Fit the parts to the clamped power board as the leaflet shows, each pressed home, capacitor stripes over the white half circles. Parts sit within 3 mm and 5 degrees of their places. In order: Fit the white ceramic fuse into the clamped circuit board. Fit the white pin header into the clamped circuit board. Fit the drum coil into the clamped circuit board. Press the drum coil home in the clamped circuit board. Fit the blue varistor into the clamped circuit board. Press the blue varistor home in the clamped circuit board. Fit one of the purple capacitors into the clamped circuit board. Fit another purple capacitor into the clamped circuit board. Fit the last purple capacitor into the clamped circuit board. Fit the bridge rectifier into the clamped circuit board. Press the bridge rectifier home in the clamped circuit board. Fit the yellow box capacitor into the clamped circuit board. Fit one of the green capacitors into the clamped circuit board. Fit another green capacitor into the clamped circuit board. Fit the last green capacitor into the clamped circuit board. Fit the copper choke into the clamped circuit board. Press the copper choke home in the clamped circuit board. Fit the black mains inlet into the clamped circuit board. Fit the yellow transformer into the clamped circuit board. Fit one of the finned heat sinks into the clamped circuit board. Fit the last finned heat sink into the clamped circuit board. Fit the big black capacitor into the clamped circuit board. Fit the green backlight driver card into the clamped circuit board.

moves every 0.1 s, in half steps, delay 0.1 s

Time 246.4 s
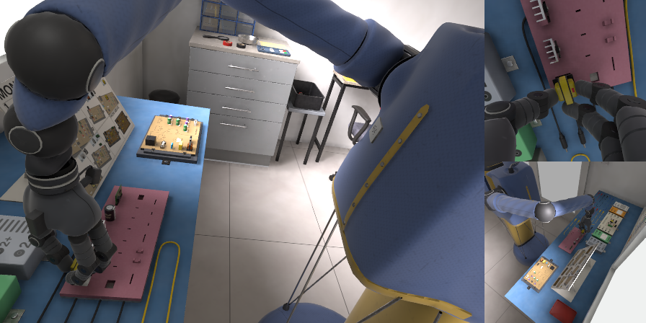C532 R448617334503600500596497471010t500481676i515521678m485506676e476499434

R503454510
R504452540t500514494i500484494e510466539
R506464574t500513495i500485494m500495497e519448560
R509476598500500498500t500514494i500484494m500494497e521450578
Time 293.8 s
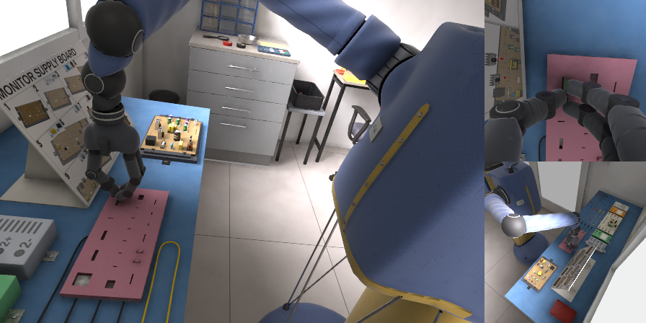C532 R447620390505600500600495504000t500491676i515509677m485507677e485492481

R500480500
R502476500
R502476498
R502484496
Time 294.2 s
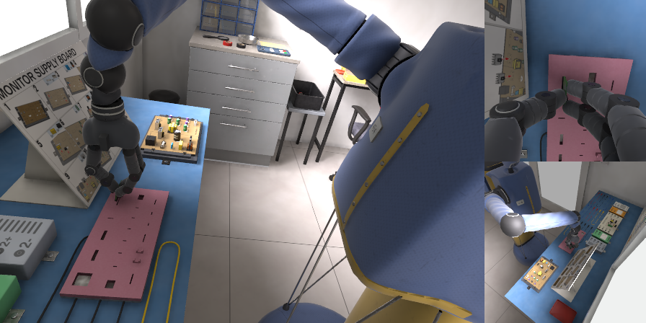C532 R447617390505600500600495504000t500490676i515509677m485507677e485490482

R502492498
hold
hold
R501478506
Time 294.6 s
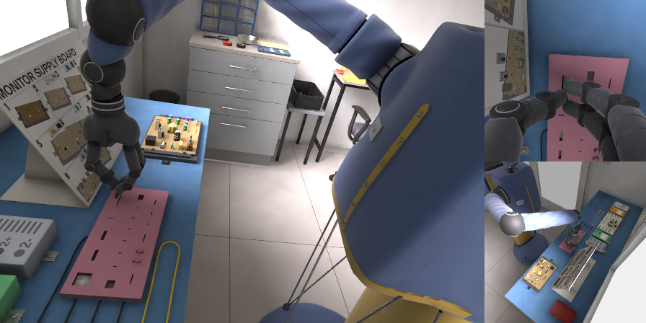C532 R447615390505600500600495504000t500490676i515509677m485507677e486489482

R500462520e516476516
R501456548e526474539
R502464574500500498500e533484563
R500474595498500496500e536492577
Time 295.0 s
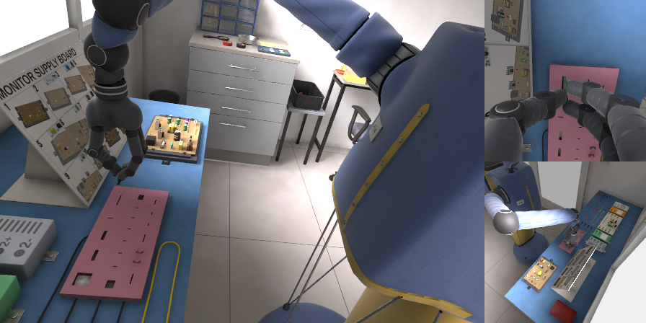C532 R447608398504600500600496504000t500490676i515509677m485507677e490484486

R501484600e539496578
R499490605500500496500e539502578
R501494602500500496500e538506574
R501496602500500496500e540508572
